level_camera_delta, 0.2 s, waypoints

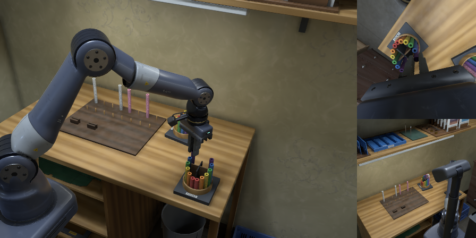R 86 689 853, 0 100 0, -62 0 78, 14. Base. Camera 831, 3 55 83, 100 -5 0

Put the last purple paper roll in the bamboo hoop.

R500512501500500500498 B500500500
